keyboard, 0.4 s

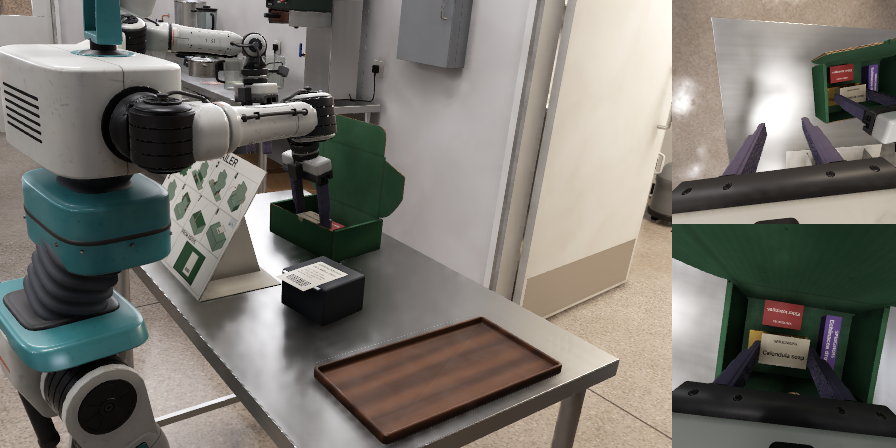R -22 518 1449, 15 98 15, 68 1 -74, 80. L -176 390 1608, 9 99 -10, 67 -14 -73, 62. Base. Camera 573, 2 34 94, 100 -7 0

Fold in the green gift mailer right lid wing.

R> r4 z15
